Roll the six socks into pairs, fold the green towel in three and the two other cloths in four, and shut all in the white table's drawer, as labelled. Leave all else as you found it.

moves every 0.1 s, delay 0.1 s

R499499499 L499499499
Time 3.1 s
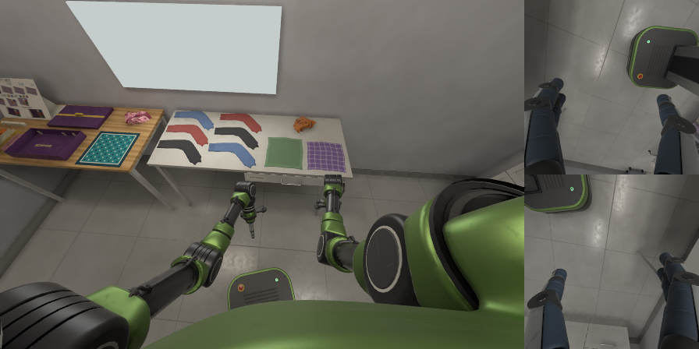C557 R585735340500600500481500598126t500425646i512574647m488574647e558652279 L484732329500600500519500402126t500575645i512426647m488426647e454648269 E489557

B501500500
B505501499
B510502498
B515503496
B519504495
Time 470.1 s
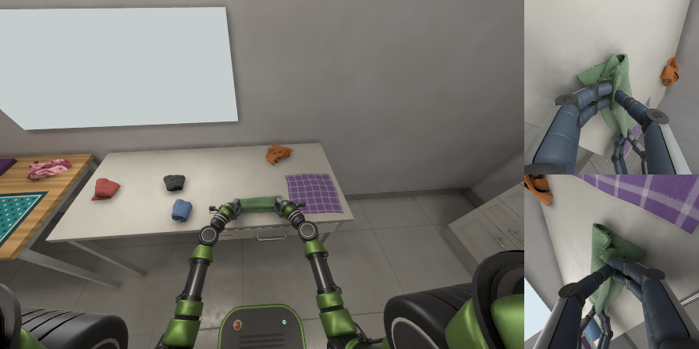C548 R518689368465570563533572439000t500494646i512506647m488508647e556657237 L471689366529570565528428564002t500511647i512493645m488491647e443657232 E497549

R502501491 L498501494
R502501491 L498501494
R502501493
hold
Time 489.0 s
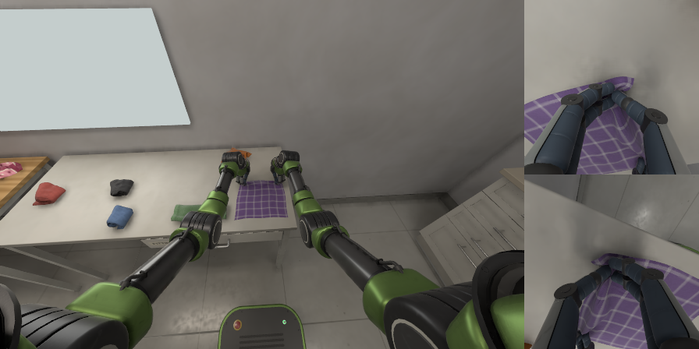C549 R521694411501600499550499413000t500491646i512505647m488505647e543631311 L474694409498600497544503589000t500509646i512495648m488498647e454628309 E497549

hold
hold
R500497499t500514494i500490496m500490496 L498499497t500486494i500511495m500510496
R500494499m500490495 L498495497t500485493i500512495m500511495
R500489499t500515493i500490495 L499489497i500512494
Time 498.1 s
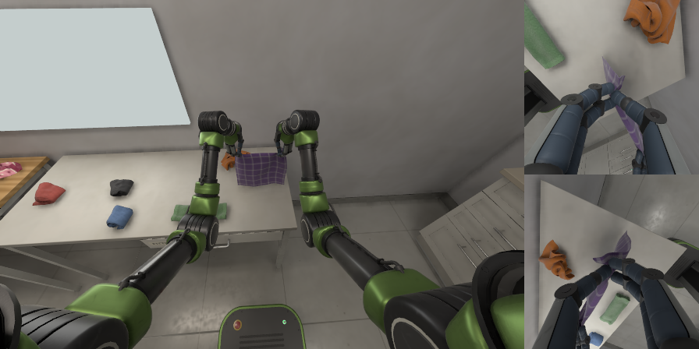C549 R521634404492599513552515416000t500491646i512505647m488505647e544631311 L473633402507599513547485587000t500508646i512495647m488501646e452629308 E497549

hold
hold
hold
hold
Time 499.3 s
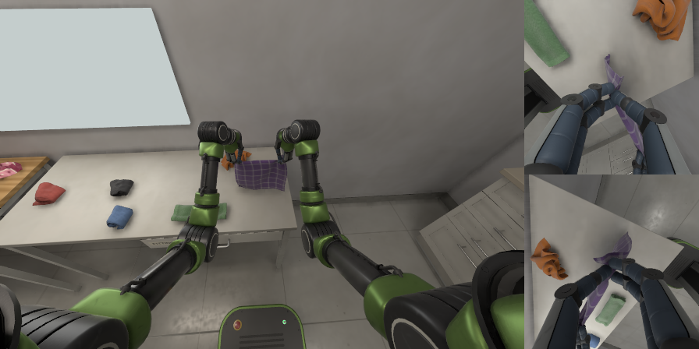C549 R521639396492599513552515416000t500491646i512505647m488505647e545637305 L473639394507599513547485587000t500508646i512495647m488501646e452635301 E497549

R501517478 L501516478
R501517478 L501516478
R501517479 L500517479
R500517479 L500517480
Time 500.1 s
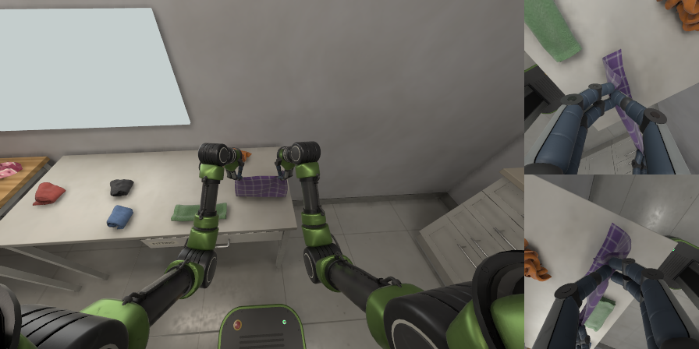C549 R521651383492599513552515416000t500491646i512505647m488505647e547646290 L473651381507599513547485587000t500508646i512495647m488501646e451645287 E497549

R501518480 L500518480
R501518480 L500519480
R501518481 L500518480
R501519480 L501518480
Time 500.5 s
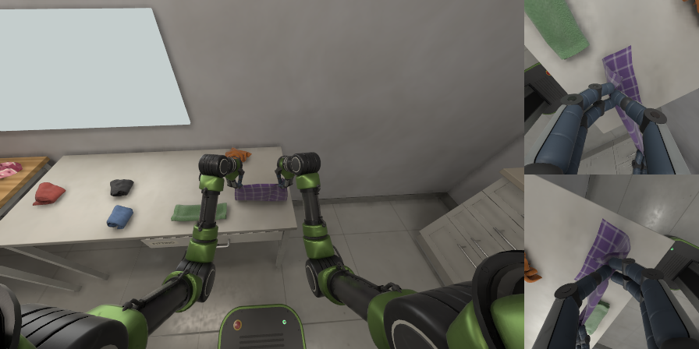C549 R522658376492599513552515416000t500491646i512505647m488505647e548651281 L473658374507599513547485587000t500508646i512495647m488501646e450650278 E497549

R501518480 L501518480
R501518481 L501518481
R501514484 L500515484
R501511488 L500511488t500485493
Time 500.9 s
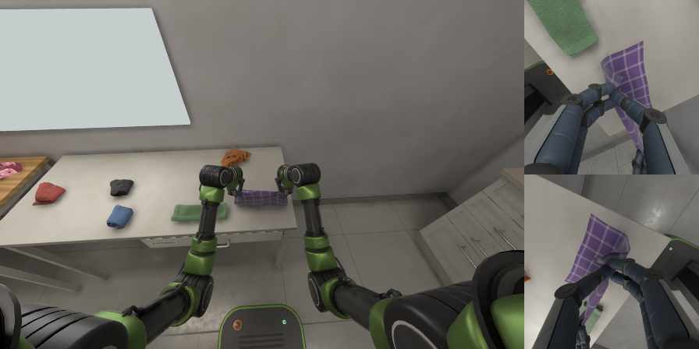C549 R522663371492599513552515416000t500491646i512505647m488505647e549653275 L474663369507599513547485587000t500508646i512495647m488501646e449652272 E497549

R500506493
hold
hold
hold
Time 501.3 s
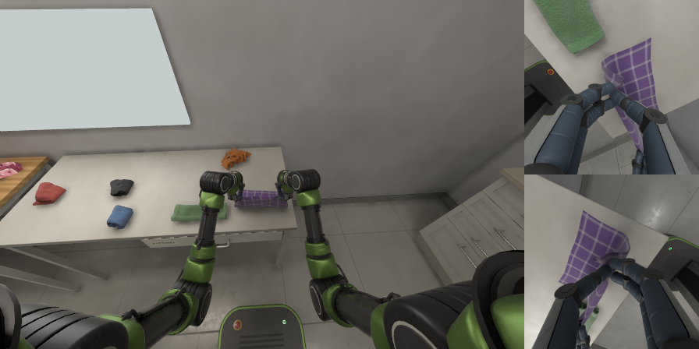C549 R522666368492599513552515416000t500491646i512505647m488505647e549654271 L474666366507599513547485587000t500507646i512495647m488501646e449654268 E497549

hold
hold
hold
hold
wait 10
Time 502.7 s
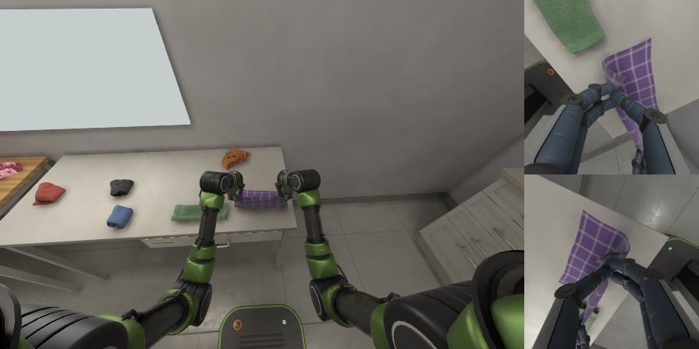C549 R522666368492599513552515416000t500491646i512505647m488505647e549654271 L474666366507599513547485587000t500507646i512495648m488501646e449654268 E497549

hold
hold
hold
hold
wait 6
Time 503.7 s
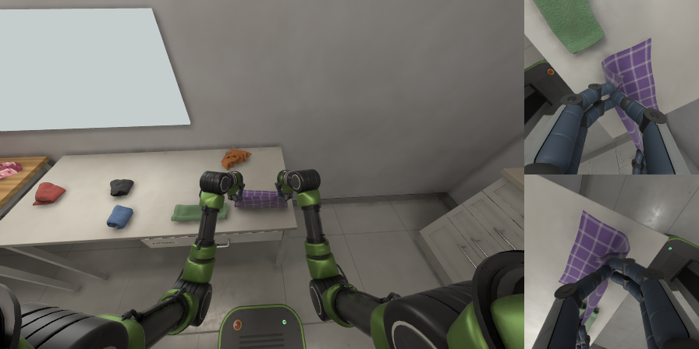C549 R522666368492599513552515416000t500491646i512505647m488505647e549654271 L474666366507599513547485587000t500507646i512495648m488501646e449654268 E497549

hold
hold
hold
hold
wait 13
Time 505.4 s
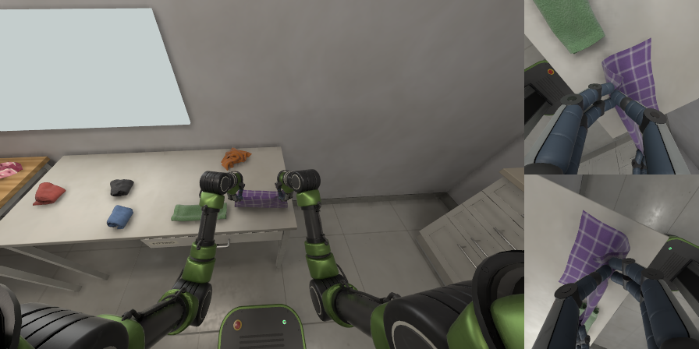C549 R522666368492599513552515416000t500491646i512505647m488505647e549654271 L474666366507599513547485587000t500507646i512495648m488501646e449654268 E497549

hold
hold
hold
hold
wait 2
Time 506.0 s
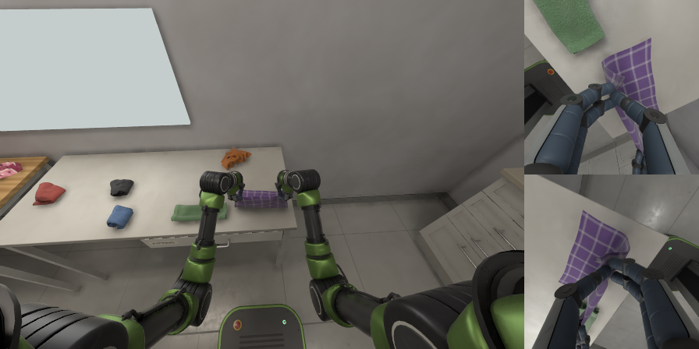C549 R522666368492599513552515416000t500491646i512505647m488505647e549654271 L474666366507599513547485587000t500507646i512495648m488501646e449654268 E497549

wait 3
R502500501 L500500503501500500500
R503501503501500501500 L501501507
R504502505502500501500 L502503512502500499500
R505504507502500501500 L503504516502500499500
R504506509503500501500 L502505518503500499500
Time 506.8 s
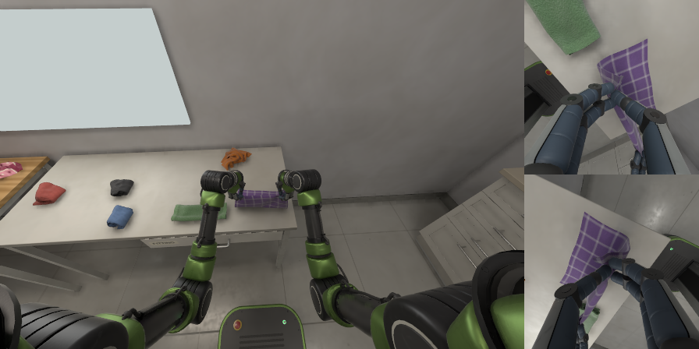C549 R523667369492599514552516416000t500491646i512505647m488505647e550654271 L474667369508599514547484587000t500507646i512495648m488501646e449653269 E497549

R504507510503500502500 L502506519503500499500
R503508511503500502500 L500508518503500498500
R502509512504500502500 L500509518504500498500
R501511513504500502500 L499511517505500498500
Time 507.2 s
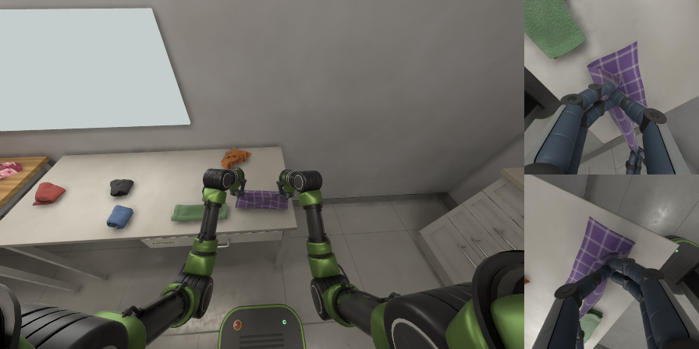C549 R524670373489598517551520417000t500491646i512505647m488505647e550654271 L475670376510598517546480586000t500507646i512495648m488501646e449652273 E497549

R500512514505500503500 L499512516505500498500
R500513514505500503500 L498514514505499497500
R500514514505500503500 L498514513505499497500
R500515514505500503500 L498515512505500498500
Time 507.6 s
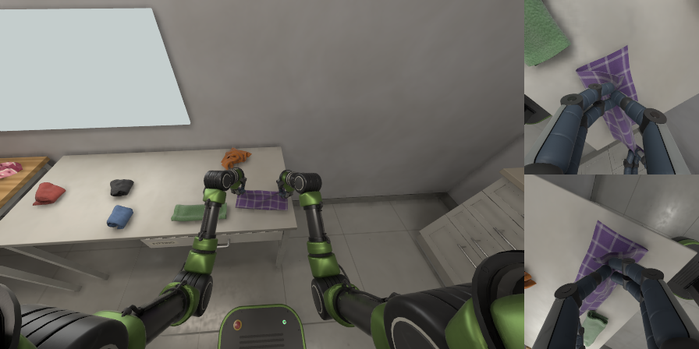C549 R523674379486597522551526418000t500491646i512505647m488505646e551654271 L475674381512597522545475585000t500507646i512495648m488501646e449652273 E497549

R500516513504500502500 L498515512505500498500
R500515513504500502500 L498516512504500498500
R500515513504500502500 L499516513504500498500
R501516512504500502500 L499516513504500498500
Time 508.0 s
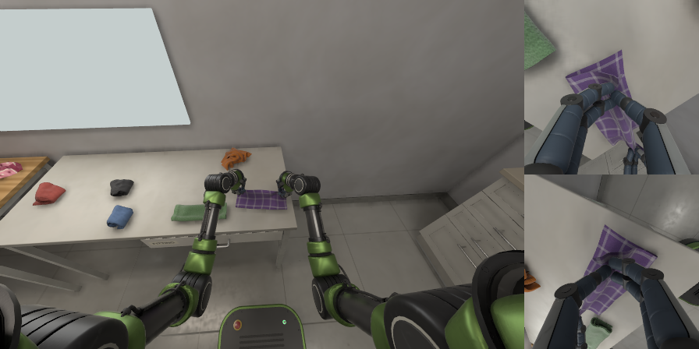C549 R523679383484595526550531419000t500491646i512505647m488505646e551654272 L475679386515595527545470584000t500507646i512495648m488501646e448652273 E497549

R501517512503500502500 L499517512
R500518510 L499518509503500499500
R500518508502500501500 L499519507
R500519505 L499519505
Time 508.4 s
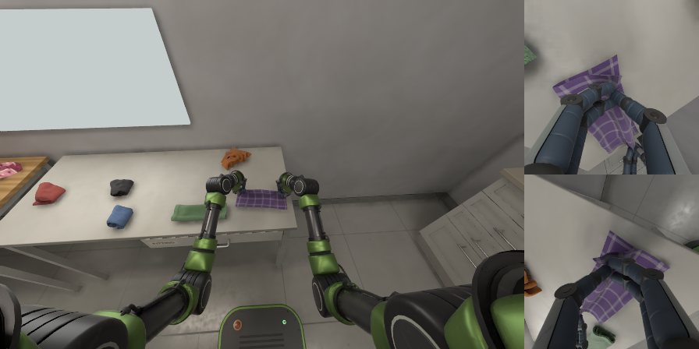C549 R523685387482594528550534420000t500491646i512505647m488505646e551654272 L475685390516594530545466583000t500507646i512495648m488501646e448652274 E497549

R500520503 L499519503
R500517501 L499516502
R500513500 L499512500
L499507500
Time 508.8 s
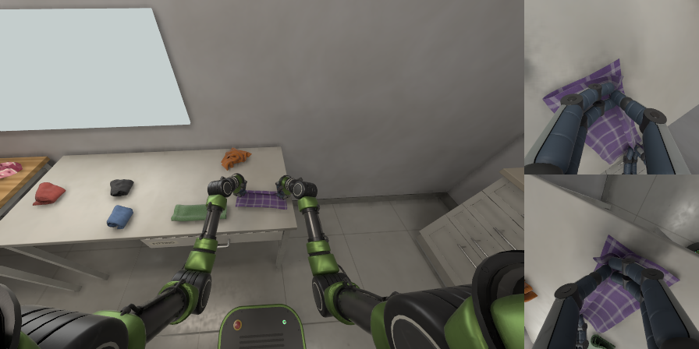C549 R523691388482594529549534420000t500491646i512505647m488505646e551654272 L475691391516594530545466583000t500507646i512495648m488501646e448652274 E497549

hold
hold
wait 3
R500496498 L500496497
R500492496499500499500 L500491496499500501500
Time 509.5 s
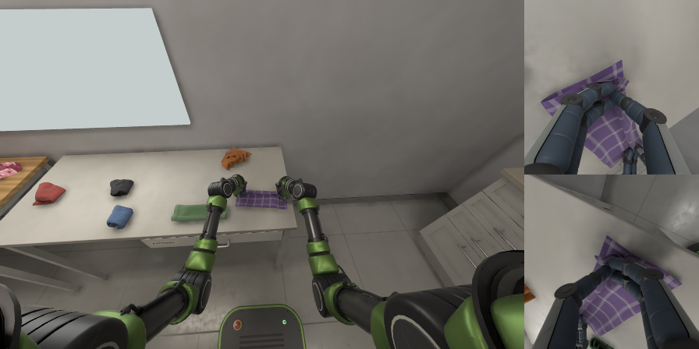C549 R523692388482594529549534420000t500491646i512505646m488505646e551654272 L475692391516594530545466583000t500507646i512495648m488501646e448652274 E497549

R500486493498500499500 L500486493498500501500
R501483492497500498500 L500483492497500501500
R501482490497500498500 L500482490497499501500
R501481489497500498500 L500481489497500502500
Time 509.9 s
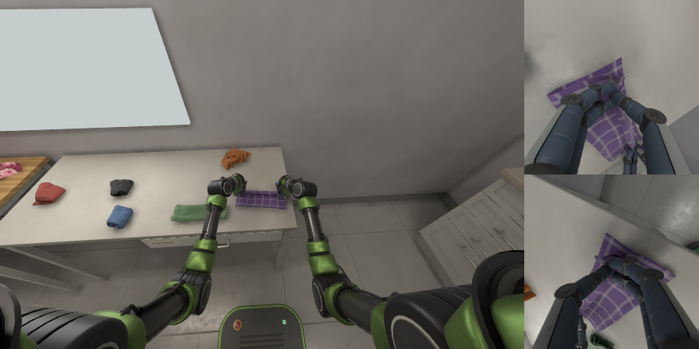C549 R523689387483595528550533420000t500491646i512505646m488505646e551654272 L475689389515595528545468583000t500507646i512495648m488501646e448652273 E497549

R500482488 L500482488
R500482487498500499500 L500482487498500502500
R501483487498500499500 L500483486498500501500
R501483486498500499500 L500483486498500501500
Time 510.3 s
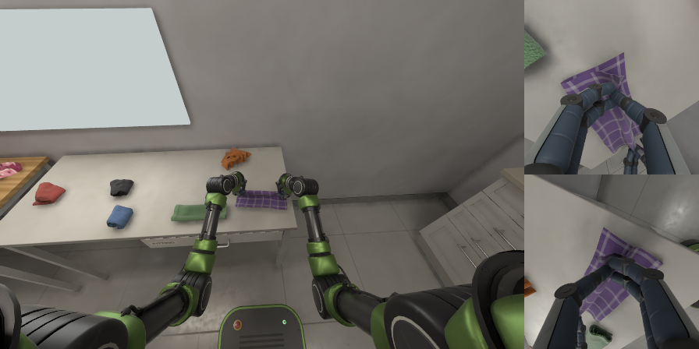C549 R523683383484596525550530419000t500491646i512505646m488505646e551654271 L475683386514596526545471584000t500507646i512495648m488501646e448652273 E497549

R501484485498500499500 L500484485498500501500
R501485484498500499500 L500484485498500501500
R501487483498500498500 L501486483498500501500
R501489482498500498500 L500488482498500501500
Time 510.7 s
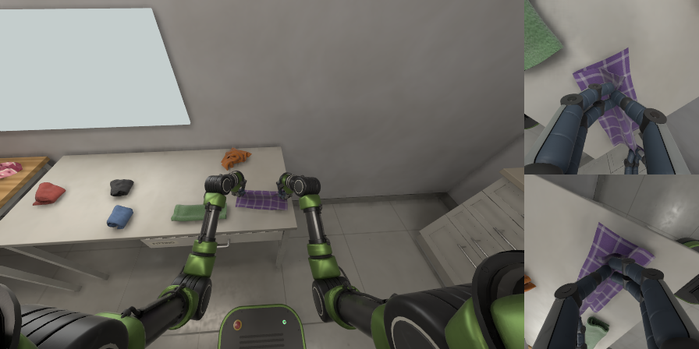C549 R523677378486596523551527418000t500491646i512505646m488505646e551655269 L475677381513596524546473585000t500507646i512495648m488501646e448653270 E497549

R501491480498500498500 L500492480497500501500
R501494479497500499500 L500494479497500501500
R501496479497500499500 L501495479497500502500
R501497479497500499500 L500496479
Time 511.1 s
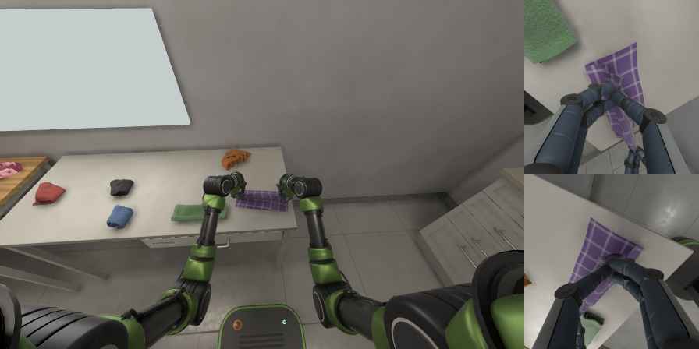C549 R524675373487597521551524418000t500491646i512505646m488505646e551655267 L475675376512597521546476585000t500507646i512495648m488501646e448654268 E497549

R501497479498500498500 L500497479497500502500
R501498479498500498500 L500498480
R501503486499500499500 L500503486
R501507494500500500500 L500507494500500500500
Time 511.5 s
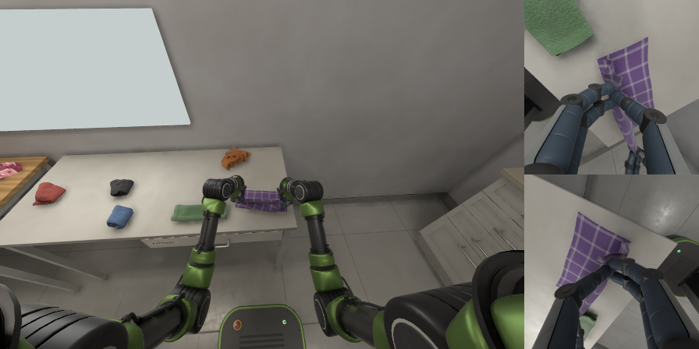C549 R524674366489598518551522417000t500491646i512505646m488505646e552656262 L475674369510598519546479586000t500507646i512495648m488501646e448655264 E497549

R500509504502500502500 L499509504502500499500
R500509512504500502500 L499508512504500498500
R500507516505500503500 L498507516506500497500
R500507518506500503500 L499506518506500497500
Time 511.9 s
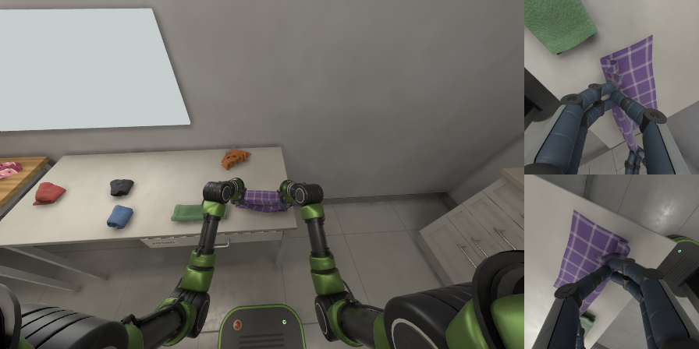C548 R524677367488597520551523417000t500491646i512505646m488505646e552657261 L475677369511597520546477586000t500507646i512495648m488501646e448655263 E497549

R501508517506500504500 L498508517507500497500
R501510516507500504500 L499509516507499496500
R501512515507500505500 L498511515507499496500
R500513514507500505500 L499512514507500496500
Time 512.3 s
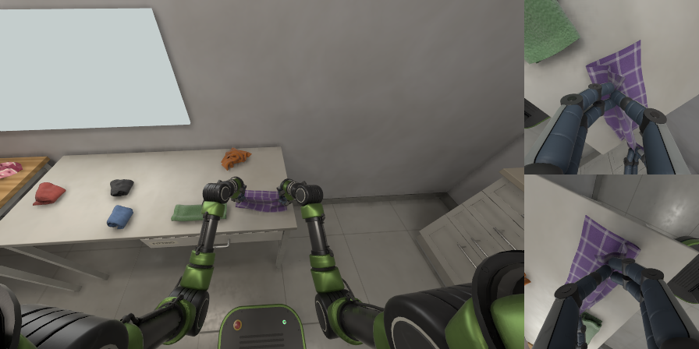C549 R524680373483595527550531419000t500491646i512505646m488505646e552656262 L475680376515595528545469584000t500507646i512495648m488501646e447655263 E497549

R500515513507500504500 L498514513507500497500
R501515512507500503500 L499516512507500497500
R501517511506500503500 L499517511506500497500
R500517509505500503500 L499517509505500498500
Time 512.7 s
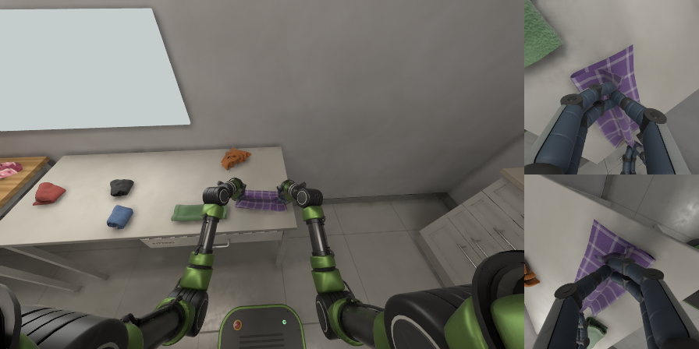C549 R523685378479592534548539422000t500491646i512505646m488505646e553657261 L475684381518592534544461581000t500507646i512495648m488501646e447655263 E497549

R500515506 L499514506504500498500
R500511504 L499511504
hold
hold
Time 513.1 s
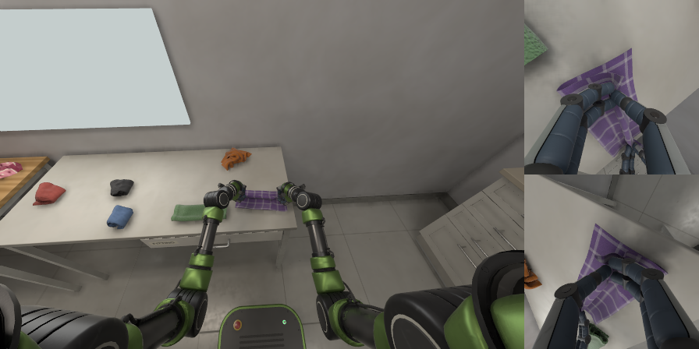C549 R523689380477590537548543423000t500491646i512505646m488505646e553657261 L475689383521590538543457579000t500507646i512495648m488501646e446655262 E497549

hold
hold
hold
hold
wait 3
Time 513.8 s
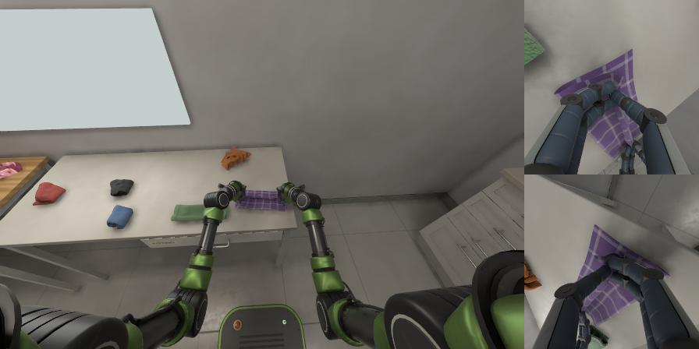C549 R523690381477590537548543423000t500491646i512505646m488505646e553657261 L475690383521590538543457579000t500507646i512495648m488501646e446655262 E497549

hold
hold
hold
hold
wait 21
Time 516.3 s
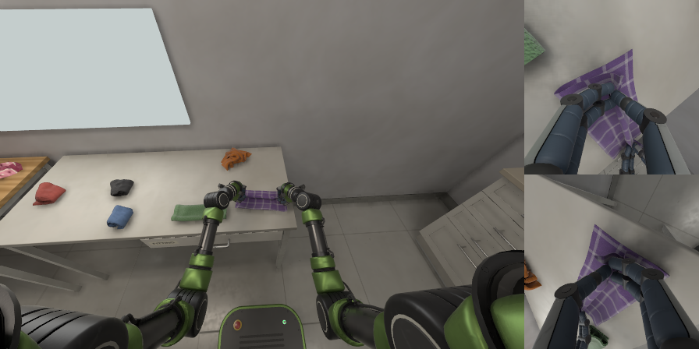C549 R523690381477590537548543423000t500491646i512505646m488505646e553657261 L475690383521590538543457579000t500507646i512495648m488501646e446655262 E497549

hold
hold
hold
hold
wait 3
